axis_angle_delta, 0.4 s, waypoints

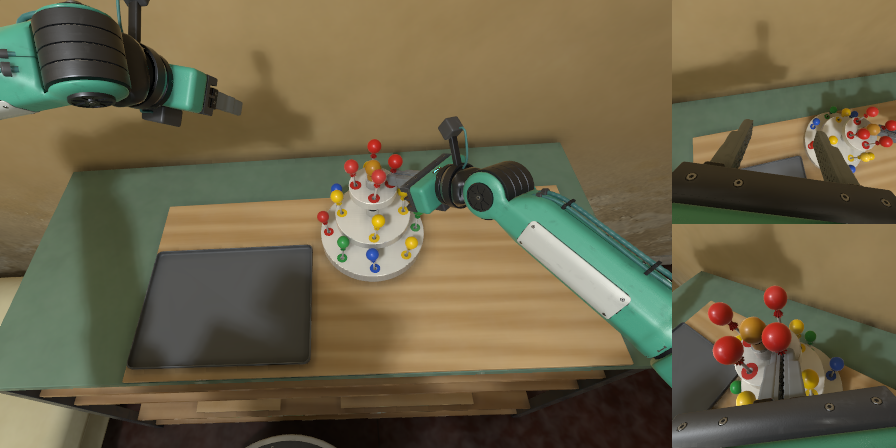R 701 -82 220, 38 75 -54, 87 -49 -5, 2. L 617 188 406, 65 -1 -76, -2 -100 0, 70. Base. Camera 246 -153 763, 51 22 -83, 31 -95 -7

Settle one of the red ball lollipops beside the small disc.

right position: 0.0 -0.2 0.1; gripper: 1.4
left position: 0.0 0.0 0.0; rotation: -1.00 -0.03 -0.04 0.1
base: 0.0 0.0 0.0
